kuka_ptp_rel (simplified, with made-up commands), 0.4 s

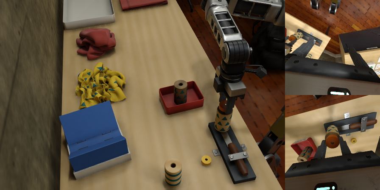R joints 105 35 -98 103 -78 88 -97, 429 -118 144, 0 0 -100, 28 96 0, 39. L joints 152 40 -109 107 -40 99 -116, 306 153 352, 0 0 -100, 0 100 0, 110. Torso joints 356. Base. Camera 917 348 846, -28 -65 -71, -88 46 -7

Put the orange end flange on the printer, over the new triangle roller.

R: PTP_REL {A1 -0.67, A2 0.01, A3 -0.39, A4 0.21, A5 -0.71, A6 -0.67, A7 0.14}
R: GRIP(0.0)
